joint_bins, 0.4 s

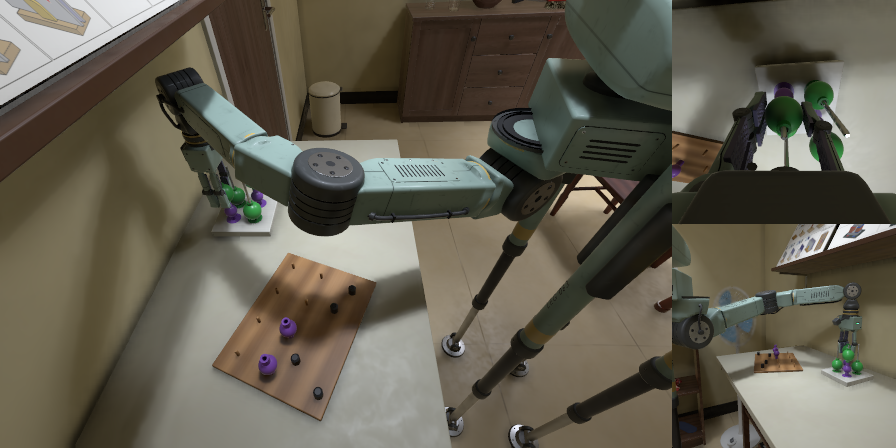R joints -42 104 88 73 77 96 138, 832 47 105, 0 0 -100, 18 -98 0, 43. Torso joints 600. Base. Camera 392 511 583, 22 -65 -72, -96 -28 -4

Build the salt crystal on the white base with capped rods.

128 128 128 128 128 128 128 116 128 128 128 128
